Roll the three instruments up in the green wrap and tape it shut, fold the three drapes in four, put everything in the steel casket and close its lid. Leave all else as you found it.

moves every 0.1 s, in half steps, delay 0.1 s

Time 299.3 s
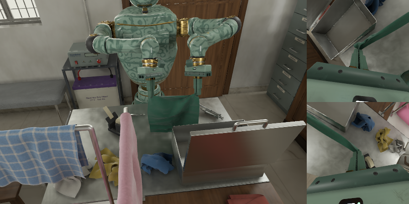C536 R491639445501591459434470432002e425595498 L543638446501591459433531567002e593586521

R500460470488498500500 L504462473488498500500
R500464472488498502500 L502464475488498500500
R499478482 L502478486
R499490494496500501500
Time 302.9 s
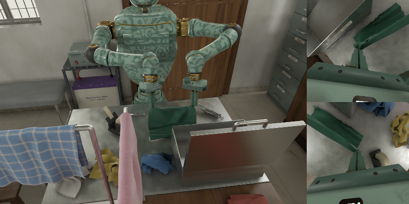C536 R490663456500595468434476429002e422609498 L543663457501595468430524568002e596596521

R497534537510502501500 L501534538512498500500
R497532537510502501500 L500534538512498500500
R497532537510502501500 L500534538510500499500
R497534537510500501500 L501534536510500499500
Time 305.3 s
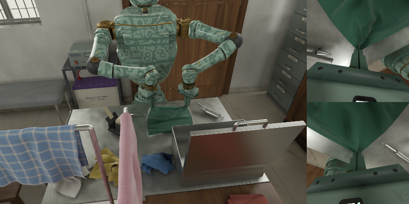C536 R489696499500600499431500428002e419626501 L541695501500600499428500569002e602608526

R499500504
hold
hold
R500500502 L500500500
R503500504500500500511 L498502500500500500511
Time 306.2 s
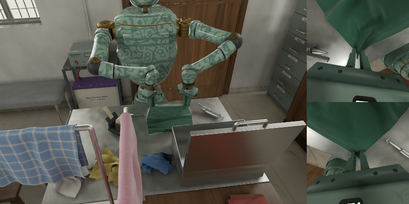C536 R490697502500600500431500428013e419627501 L541697503500600500427500569013e602609527

hold
R500496500 L500496500
R500476502 L500476502
R500454502500500500504 L498454502500500500504
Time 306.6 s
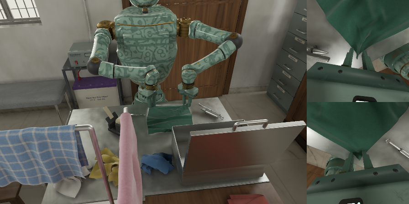C536 R490696502500600500431500428026e419627501 L541696503500600500428500569026e602609527

R500446500 L498444500
R499446496500498502507e499468494 L500446498500502500507
R496456484500486502500 L504456485502512500500
R492468473500476500507 L508468473502522498507
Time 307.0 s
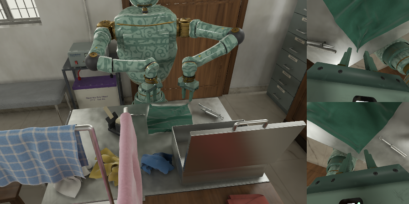C536 R490684501500600499432499426037e419620499 L541684502500600499429500570037e604603528

R491472465500472500500 L511472466500528498500
R491472465500470500507 L511472464500530500507
R491472465500468500500 L513472466500530500500
R489472465500470500507 L511472466500528500507
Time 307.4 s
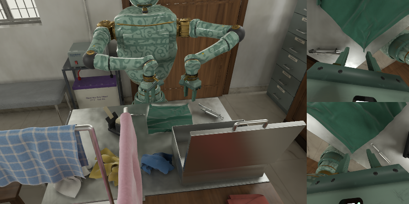C536 R488678494500600500450500413051e416617499 L544678495500600500445500584051e604600529

R489472465500470502500 L511472466500528500500
R491470465500470502508 L511470466500528500508
R491470467500470500500 L513472466500528500500
R491472465500470500507 L511472464500528500507
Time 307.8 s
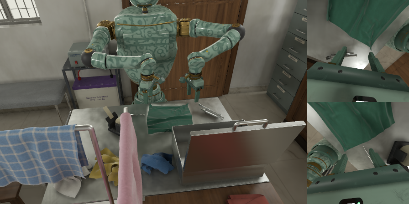C536 R486672486500600500471500404066e415614499 L546672487500600500464500593066e603598528

R491472465500470500500 L511472466500528498500
R491472465500470500507 L511470466500528498507
R489472465498470500500 L511472466500528500500
R491474469498474500500 L510474468500526500500
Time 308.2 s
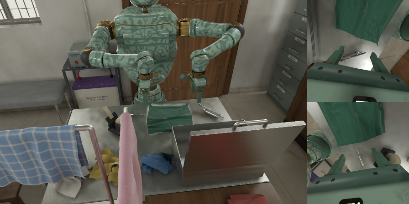C536 R484666478500600500494500400080e415613498 L549666479500600501486499599080e602596527

R495484480500484500500 L507484481500516500500
R497494494
hold
R500498502
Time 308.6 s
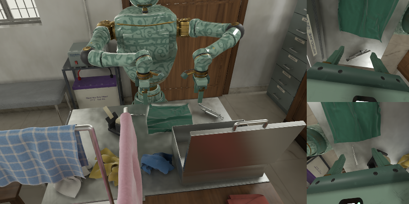C536 R482663474500600500505500400080e415612498 L550663476500600501496499600080e601596526

R498500502498500500492 L500500502498502500493
R485512506 L507506507498512500500
R471524510500502500493 L514512514500524498493
R465530511 L518516516500530498500
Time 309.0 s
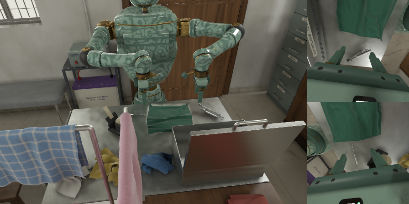C536 R481664475500600500505500400072e413612499 L551664476500600500499500600073e602597527

R465530511500500500492 L518516516500530500493
R467530511 L518518516500528500500
R467528511500500500492e469528513 L518516516500528500492
R465528511500502500500 L520516515500530500500
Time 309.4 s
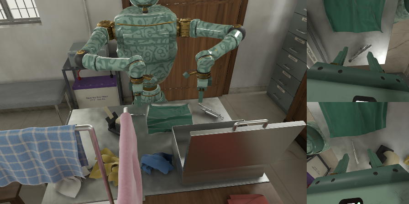C536 R473672477500600500504500400049e406617500 L555668480500600500524500597051e605600530

R463530511500502500493 L518516516500530500493
R465530511 L519516517500528500500
R465530511500500500492 L518516516500528500493
R465530511 L518516516500528500500
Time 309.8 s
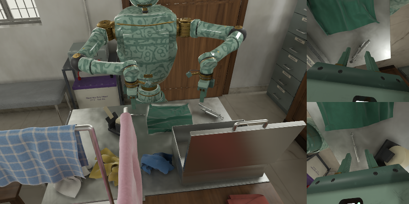C536 R465678479500600499503499400034e398622504 L560672483500600500545500589037e608603535

R465528511500502502492 L518516516500530500493
R465528511 L520516515500530498500
R469528511 L518516516500526498500
R481518507 L510510511500516500500
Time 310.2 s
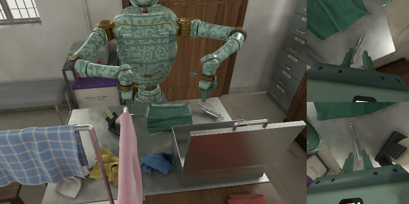C536 R458685482499600499502499400026e392626507 L564676486501600500564500577030e611605539

R492504503 L503502504
hold
hold
R504512501 L504516499503504504496e500500498
R508524501500500498497 L508534497507506507492
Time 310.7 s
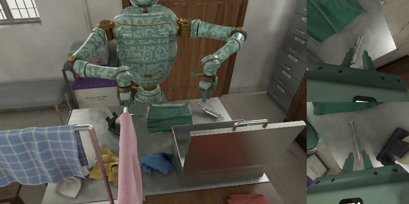C536 R456686482499600500503500400026e389627509 L565677487500600500568500574030e612606540

R510528499502500498500 L508540497509508509500
R510524499 L506536499507508509500
R506520501 L504526499
R502516502 L502518500
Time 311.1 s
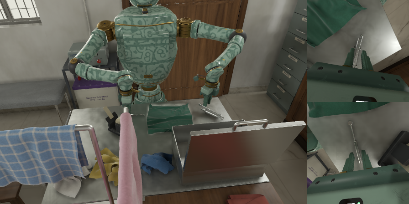C536 R458692482500600501503501400023e391631509 L566684486494600506572500570022e611609539

R498512502 L500514500500500500500
R498512502 L500512502
R500512500 L500512502
R502510500 L500512500
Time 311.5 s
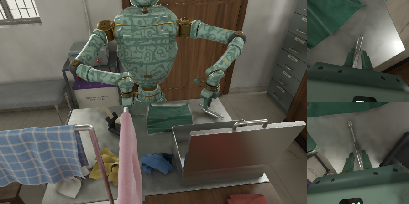C536 R458695482500600500503500400023e392633510 L566688486494600506572500570022e611610539

R500506500
hold
hold
R500498502500500500477 L500500502500500500478
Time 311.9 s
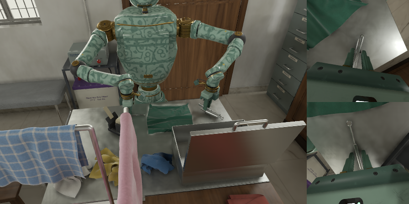C536 R458697482500600500503500400023e392634510 L566690486494600506572500570022e611611538

hold
hold
hold
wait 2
R502490500 L500488502
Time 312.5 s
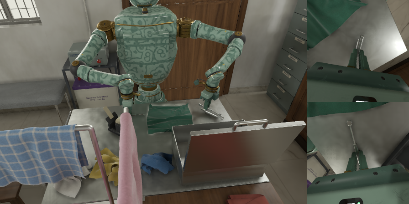C536 R458697482500600500503500400009e392634510 L566690486494600506572500569008e611611538

R504480499 L498476502
R504476499 L498472500
R504478499 L498474500
R504480499498500500500 L498474502
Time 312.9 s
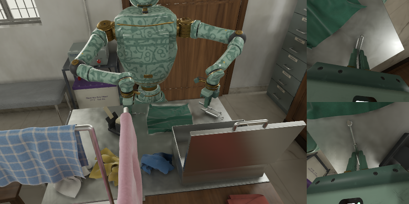C536 R459694482500600500503500400009e392632509 L566686486494600506572500569008e611610539

R510480499 L498474500
R530486498 L493482497500490498500
R552496495 L487490494499480496500
R564500493 L485494492499476496500
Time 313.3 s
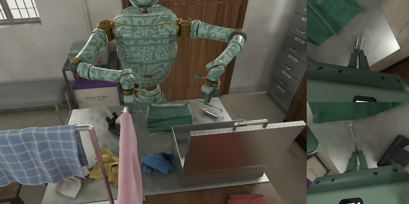C536 R462690482500600499503499400009e395630507 L565681486494600506570500572008e611608539

R564498493 L485494492498476498500
R564498493 L485494494498476498500
R564498493 L485494492498476498500
R563500491 L487494492497476496500
